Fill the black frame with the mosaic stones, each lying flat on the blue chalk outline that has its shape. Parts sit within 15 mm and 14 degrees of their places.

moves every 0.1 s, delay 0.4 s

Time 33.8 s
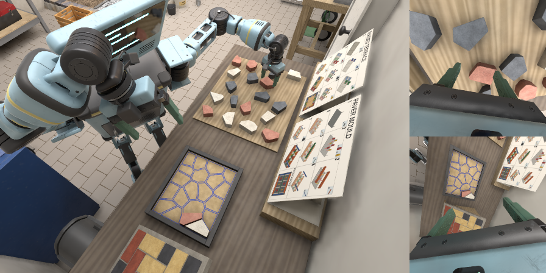C556 R473610333537593500592463511110e390604330 L585713487499600499442500582075e516650520

L518504531501505499500
L512502519501504500500
L506501507
hold
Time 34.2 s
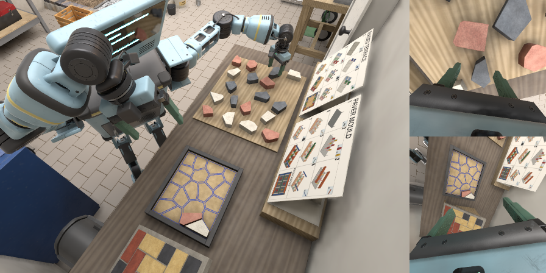C556 R473610333537593500592463511110e390604330 L597714509498600499452500588075e521652517

hold
L500500500
L500504500
L501516499
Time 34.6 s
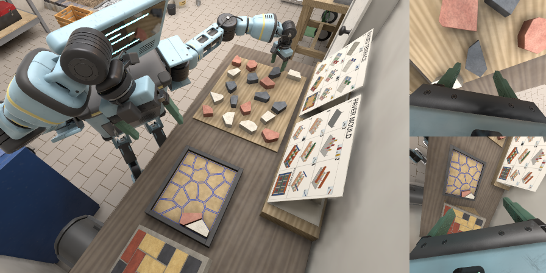C556 R473610333537593500592463511110e390603330 L602715516499600500456499590075e525653513

L501523498
L501517499
L500508500500500500469
hold
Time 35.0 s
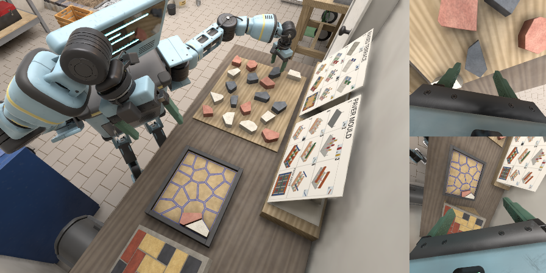C556 R473610333537593500592463511110e390603330 L602717516499600500456499590075e525653513

hold
hold
hold
hold
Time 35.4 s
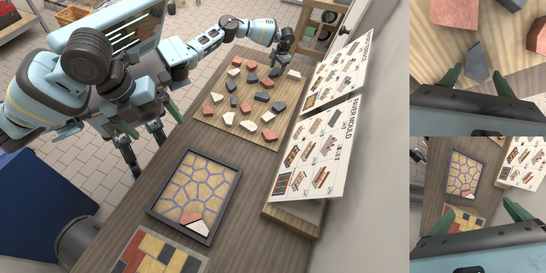C556 R473610333537593500592463511110e390603330 L602723516499600500456499590065e526655513

L500496500500500500490
L500484500e497499502
L498471497500498500500e495496504
L493464486499493500500
L487466473499488500500
L480478457500484500500
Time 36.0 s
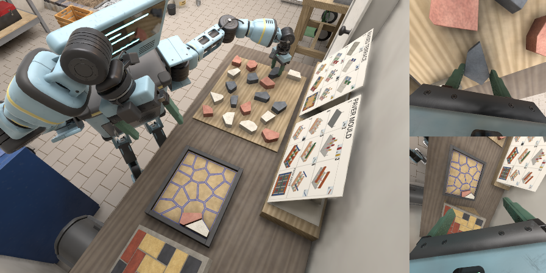C556 R473610333537593500592463511110e390603330 L602722516499600501456499590056e526655513

L475491447500482500500e485494510
L472498443499481500500e490497507
L471500442498481500500e494498504
L470500442499481500500e498497501
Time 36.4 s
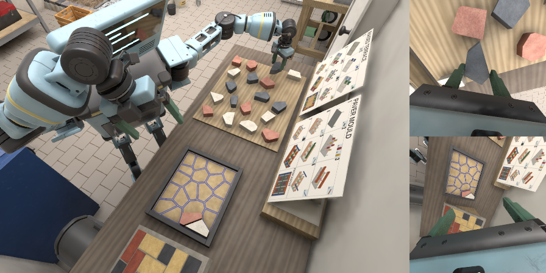C556 R473610333537593499592464511110e390603330 L599709510499600500448500585056e523651516

L469500443499481500500e501498499
L469500444499481501500e506500496
L468500444499481501500e510501493
L468500444499481501500e514502490
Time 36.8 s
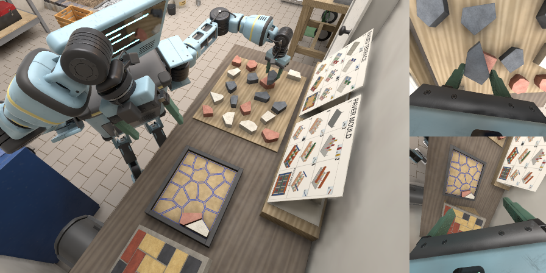C556 R473610333537593500592464511110e390603330 L586707483500600500424500565056e517648519

L467500444498481500500e518503486
L467500445499481500500e521505484
L466500446499480501500e525507479
L465500446499480501500e528509474
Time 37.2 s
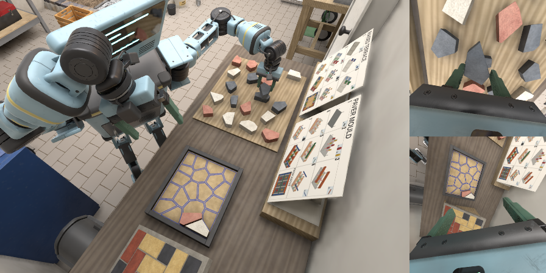C556 R473610333537593499592464511110e390604330 L573707462500600500410500544056e520648517

L465499447499481500500e530512469
L464500448499481500500
L464499448499480501500
L463500449499480501500
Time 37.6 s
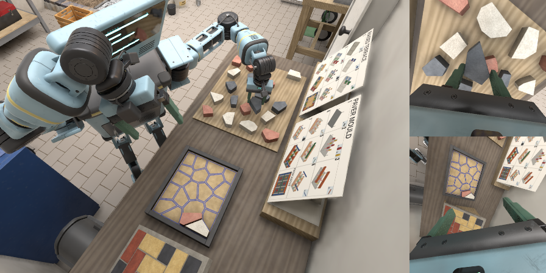C556 R473610333537593499592464511110e390604330 L557707436500600499401500512056e532651507

L462500449500480501500
L462500450500481501500
L461499450499481500500e518516434
L461499451499480500500e511512431
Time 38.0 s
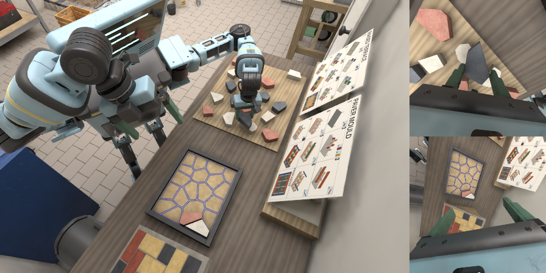C556 R473610333537593499592464511110e390603330 L543707416500600499401500487056e542656493

L460499451500480501500e505511429
L459499451500481501500
L459499452500481500500
L458500453500481501500e487496435
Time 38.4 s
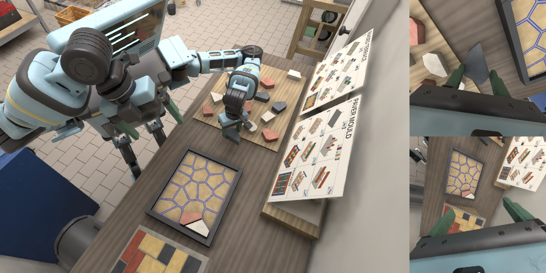C556 R473610333537593499592464511110e390603330 L526707394501600499409500459056e552665465

L457499453499481501500e482490438
L457498453499481500500e476494439
L456499454500481500500e472494443
L456499455500481501500e468486447
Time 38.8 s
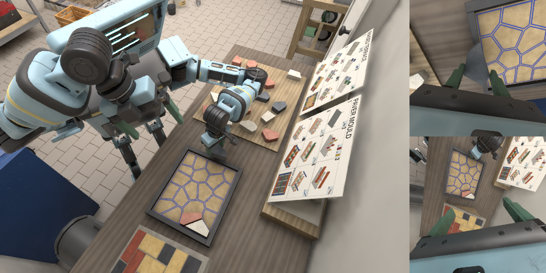C556 R473610333537593500592464511110e390603330 L506707370501600500427501432056e550668427

L456499455500481500500e465487451
L455501455500480500500e459494453
L456502457499481501500
L460504461499483501500
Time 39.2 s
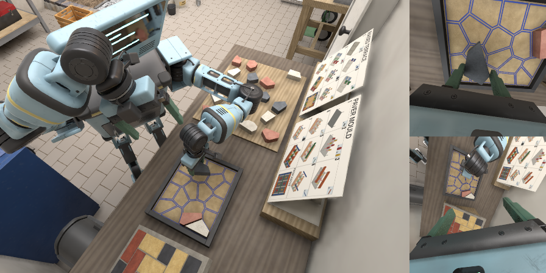C556 R473610333537593499592464511110e390603330 L489707352501600500446501416056e541666407

L465506468500485500500
L474504476500489500500
L483501484499493500500
L493500492
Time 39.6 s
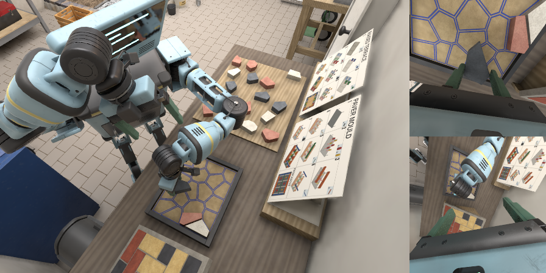C556 R473609333537593499592463511110e390603330 L469707333501600501473501404056e523663386

L499499498
hold
hold
L500510500
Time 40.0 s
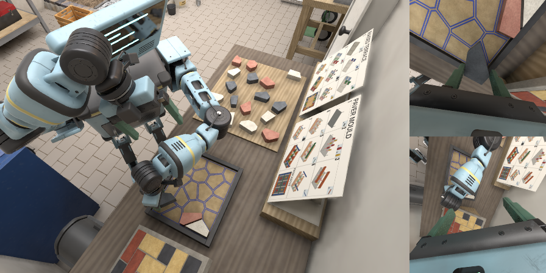C556 R473610333537593500592463511110e390603330 L457709322501600501490501401056e510663377

L501520500
L501522500
L500518500
L500512500
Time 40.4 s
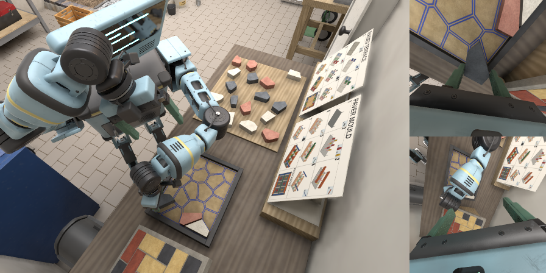C556 R473610333537593500592463511110e390603330 L457709321501600500490500400056e509663377

L500507500
hold
hold
hold
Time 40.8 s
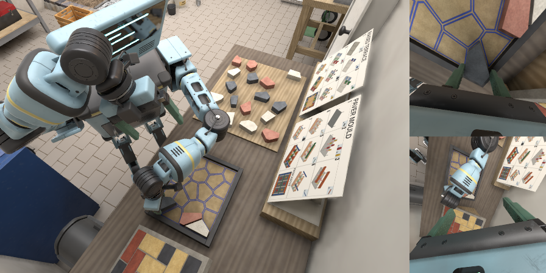C556 R473610333537593500592463511110e390603330 L457719321501600500490500401056e509668377

L500500500501500500510
L500500500501500500506
hold
hold
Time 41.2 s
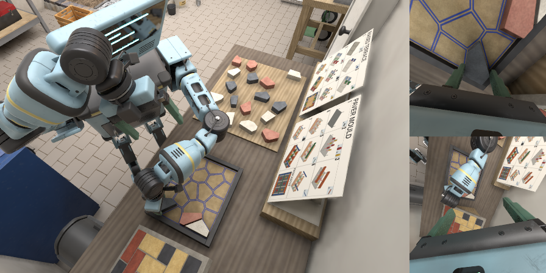C556 R473610333537593500592463511110e390603330 L457720321501600500490500401056e509669377

L501493501
L503482501500501500500
L516479504499504500500
L535486508499507500500
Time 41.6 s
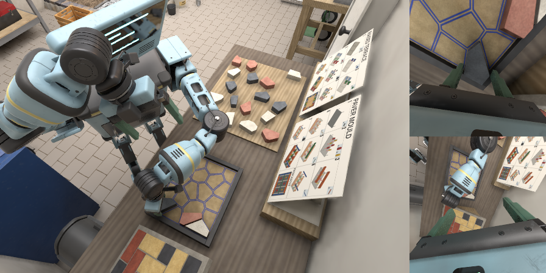C556 R473610333537593500592463511110e390603330 L457720321501600501490501401062e509668377

R501500500 L551493513500510500513
L559498517500512500500
L560500520500513500500
L560501523500514500500
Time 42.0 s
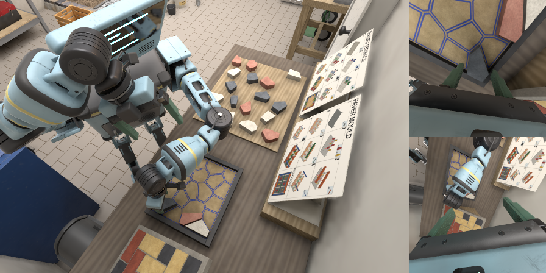C556 R473610333537593500592463511110e390603330 L465713323501600500484500401062e515665381

L558500526500514500500
L558500528500513500500
L556500532500513500500
L553500536500513499500
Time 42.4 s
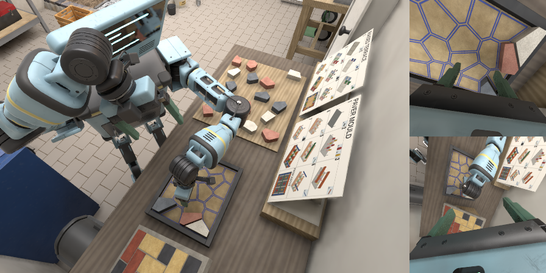C556 R473610333537593500592463511110e390603330 L491713331501600500465500406075e533665396

L550500540500513499500e522496549
L547500542501513500500e519495552
L543500546501513500500e515497554
L539500550500513500500e511497558
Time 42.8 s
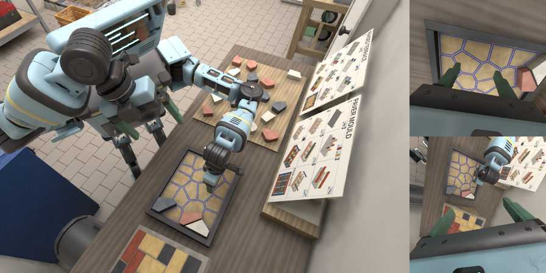C556 R473610333537593500592463511110e390603330 L513713343500600499449499414075e543665410

L535500553500514500500
L530500556500514499500
L525500558501513499500
L521500560501513500500
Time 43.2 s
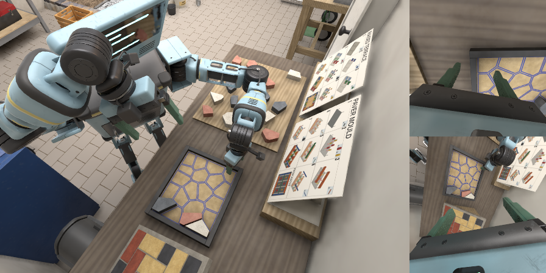C556 R473610333537593500592463511110e390604330 L535713365500600499431499427075e553663440

L516500562501513500500
L512500563500513500500
L508500563500513500500
L504500564501513500500
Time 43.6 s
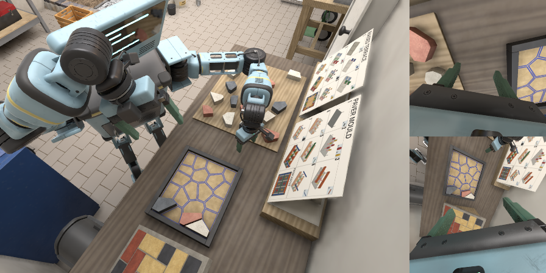C556 R473610333537593500592463511110e390604330 L546713391500600500418500443075e552662468

L500499564501514500500
L497499563501514500500e457493554
L495500561501512500500
L494500556501511500500
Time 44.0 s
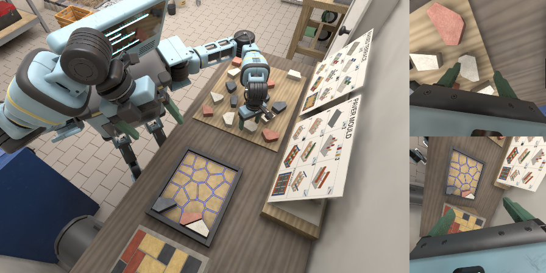C556 R473610333537593500592463511110e390604330 L550713418499600500408499460075e541658495

L494500546501510500500
L495500532500507500500
L497500519501504500500
L499500508
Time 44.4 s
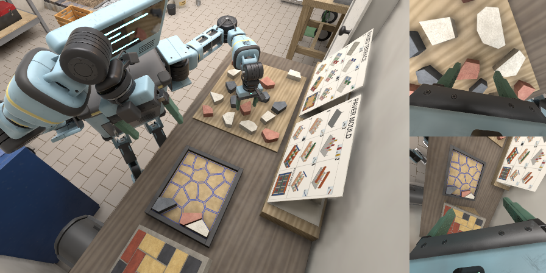C556 R473610333537593500592463511110e390603330 L549712442499600500403499476075e526655513

hold
hold
hold
B499498501
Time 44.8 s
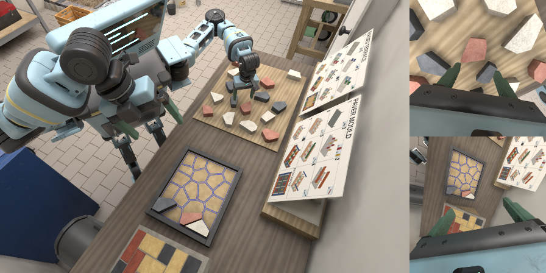C556 R473610333537593500592463511110e390603330 L547712455499600500401499486075e512652523

B498493505
B496485510
B494478514
B493473517
B492469520
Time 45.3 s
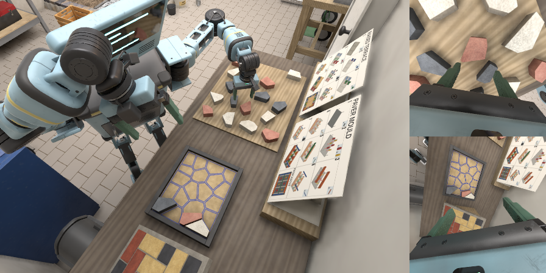C556 R473610333537593500592464512110e390603330 L547713455499600501401499485075e511652523

B491468521
B492469521
B493472519
B494476515
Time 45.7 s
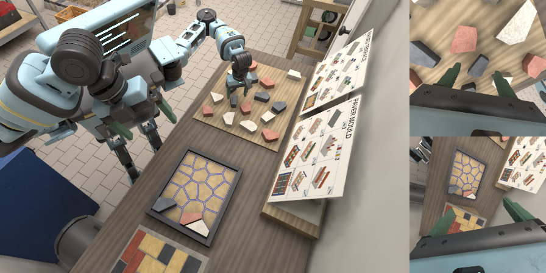C556 R467610333537593501592463516110e384603326 L535712458499600501402499481075e495652525

B495483511
B497491506
hold
hold
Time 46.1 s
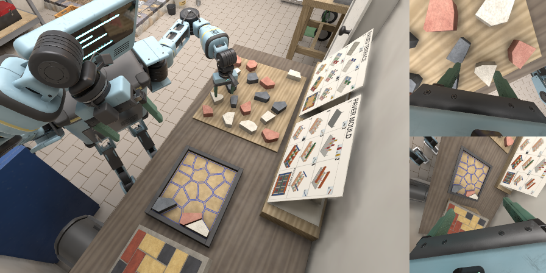C556 R460610332537593504591463521110e377603320 L520712462499600501403500475075e477652526

L501501500
hold
hold
hold
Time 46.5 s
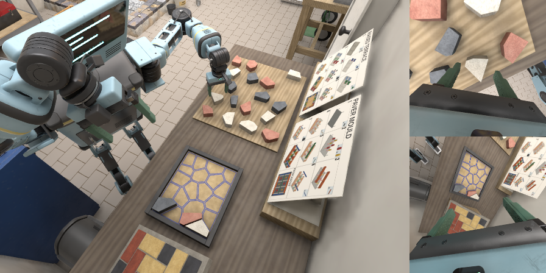C556 R458609332537593504590463523110e376603319 L516712462500600501404500473075e473652526

hold
L500506503
L500513505500499500500
L500516504
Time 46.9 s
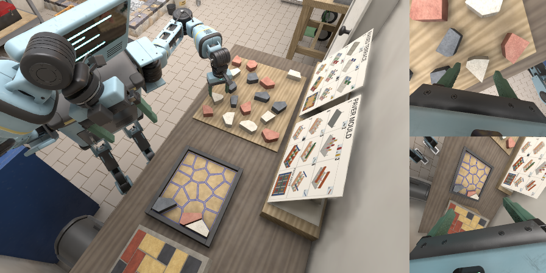C556 R458610332537593504590463523110e376603320 L516712462499600501404500473075e473652526

L500516502
L500515500
L500512500
L500508500
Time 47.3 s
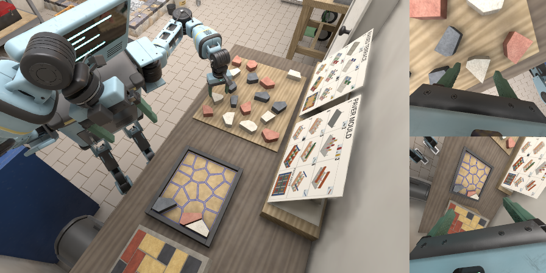C556 R458610332537593504590463523110e376603320 L516715463499600501404499473075e473652526

L500504500500500500469
hold
hold
hold
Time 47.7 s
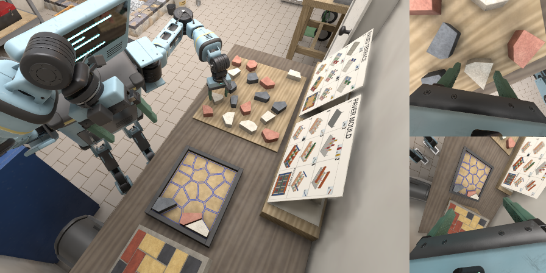C556 R458610332537593504590463523110e376603320 L516722464499600501404499472075e473652526

hold
hold
L500498500500500500490
L500486500e496503502
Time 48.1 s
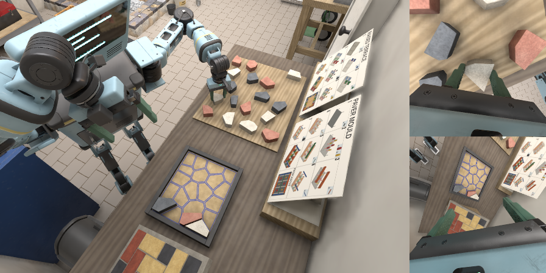C556 R458610332537593504590463523110e376603320 L516723464499600501404499472057e474652526

L501473498e497503502
L504465486499497500500e510503496
L508466472500494500500
L513478454500493500500
L515491442500492501500
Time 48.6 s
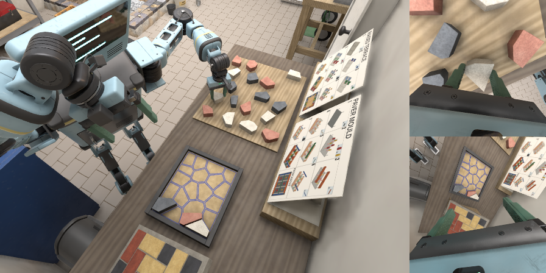C556 R459610332537593504590464523110e376603320 L516719464499600501404500472056e473652526

L514497436500491501500
L512499435499490500500
L508500435499491499500
L504500434499491499500
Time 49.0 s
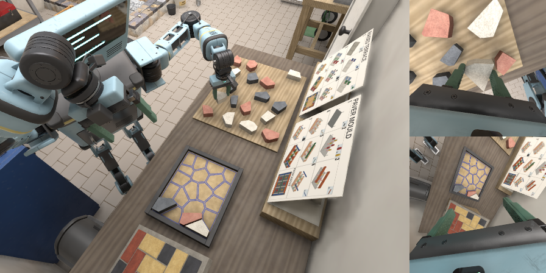C556 R458610332537593504590463523110e376603320 L521707446499600501407499463056e491654516

L500499434500491500500
L498499435500491500500e530509438
L493500435499491500500e523505438
L489499436499491500500e517504437
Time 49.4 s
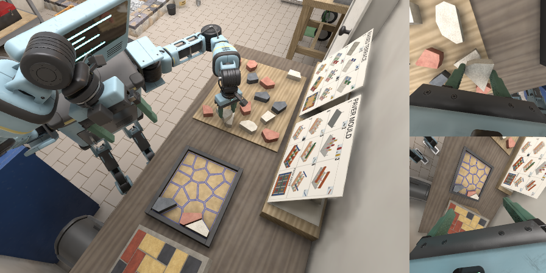C556 R458610333537593504590463523110e376603320 L525707417500600500414500450056e512659493

L485499436500491500500e512505436
L481499437500491500500e506504437
L477500439499491500500e501502439
L474499441499491499500
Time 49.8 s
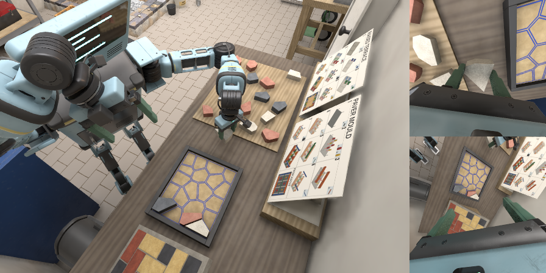C556 R458610332537593504590464523110e376603320 L522707388500600500421500438056e523662465

L469500442500491500500
L466498444500491500500
L463499446500491500500
L461500448499491500500
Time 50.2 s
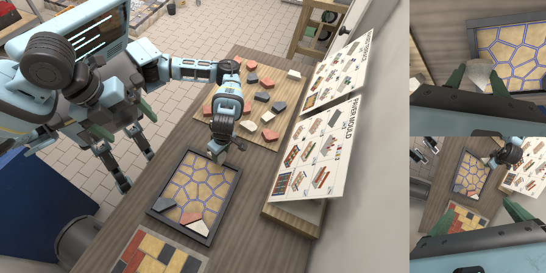C556 R458610332536593504590464523110e376604320 L512707361500600501431501428056e523664437

L457501450499492500500
L456501453500492500500
L457503458500492500500
L461506464500492500500
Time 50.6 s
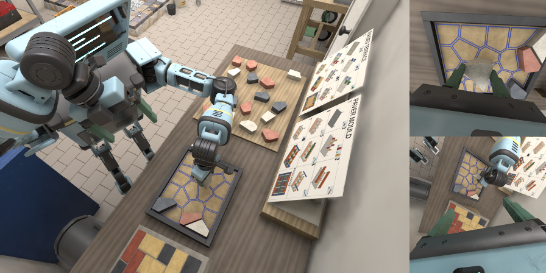C556 R458610332537593504590464523110e376604320 L496707337500600501442501419056e515664411

L471505475499494500500
L480502483499497500500
L490500492
hold
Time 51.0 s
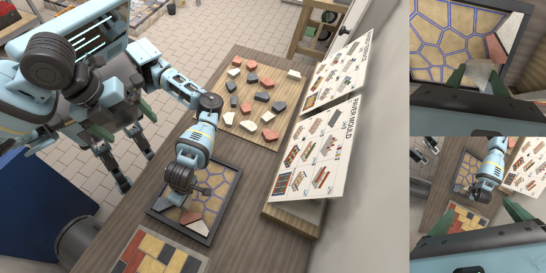C556 R458610332537593504590463523110e376604320 L478709319501600501452502412056e501664391

hold
hold
hold
L499503499
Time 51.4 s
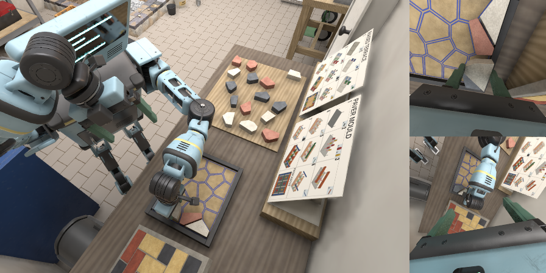C556 R458610332537593504590463523110e376604320 L472709314501600501455501411056e496664387

L499509499
L499520499
L500526500
L500521500
L500510500
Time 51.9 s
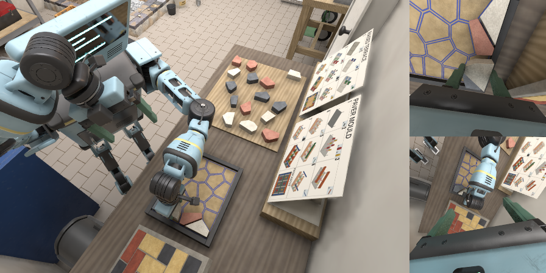C556 R458610332537593504590463523110e376604320 L472710314501600500455501411056e496664387

L500502500
hold
hold
L500500500500500500510
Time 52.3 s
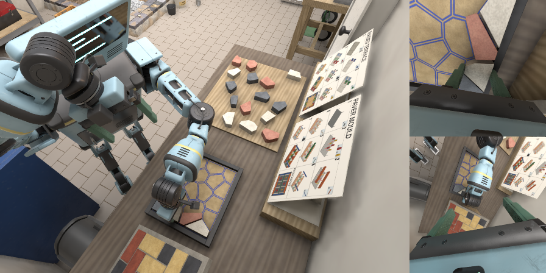C556 R458610332537593504590463523110e376604320 L472719314501600501455501411056e496669387

L500500500500500500506
L500498501
L502488502
L506479505
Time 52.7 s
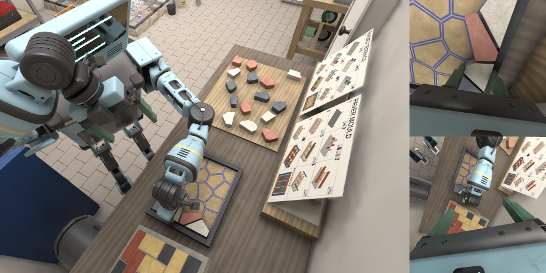C556 R458610332537593504590463523110e376604320 L472720314501600501455501411059e496669387

L518482518500501500500
L530491532500502500527
L539497542500502501500
L541499546500503501500
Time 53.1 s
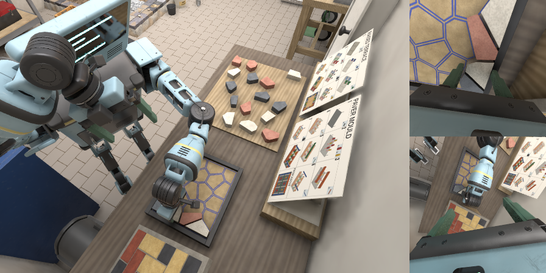C556 R458610332537593504590463523110e376604320 L473715315501600500455501411062e497667388

L541500549501503500500
L539500549501502500500e526497552
L538500550500502500500
L536500551500503500500
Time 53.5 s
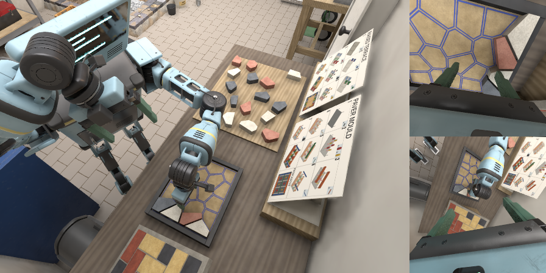C556 R459610332537593504590463523110e376604320 L489713332500600500452500413089e511667405

L535501553501503500500
L534500553501502500500
L532499554500502500500
L529499555500503500500
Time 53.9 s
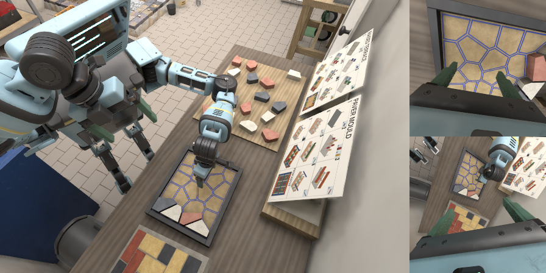C556 R458610332537593504590463523110e376603320 L503713351500600500449500414089e520666423

L527500556500503500500
L526501557501502500500
L525500559501502500500
L523500559500503500500
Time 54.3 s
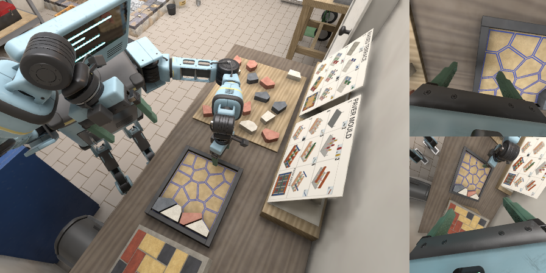C556 R458610332537593504590463523110e376603320 L520713377500600500445500417089e524666454

L521500559500503500500
L518500560501503500500
L517499561
L515499561500502500500
